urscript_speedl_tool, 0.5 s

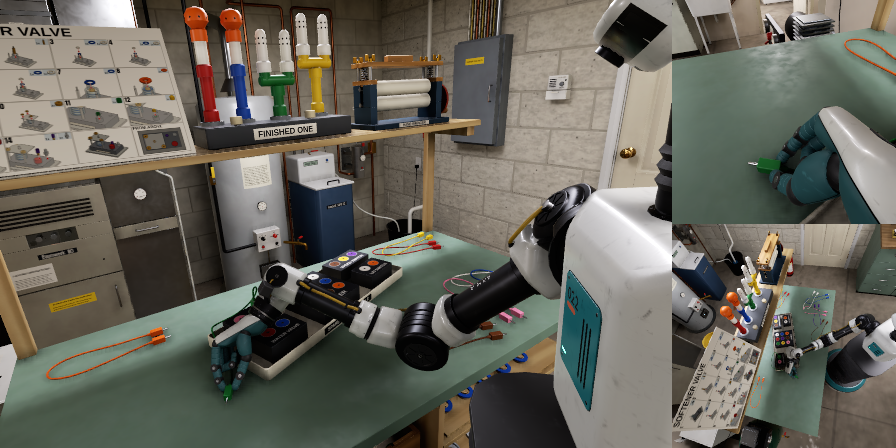R -241 532 610, 0 77 -64, -100 0 -1, 0, tips 15 37 124, 15 60 125, 7 44 66, -10 40 59, -21 41 53. Base. Camera 547, -2 32 95, 100 6 0

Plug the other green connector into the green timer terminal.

speedl(in_tool([0.059, -0.020, -0.154, -0.02, -0.29, -0.08]), a=5)
rq_move(255)
set_thumb([-0.001, -0.013, 0.006])
set_index([-0.002, 0.012, 0.005])
set_middle([0.000, 0.002, -0.003])
set_ring([-0.002, 0.002, -0.003])
set_little([0.000, 0.002, -0.003])
set_base([0.000, 0.000, 0.000])
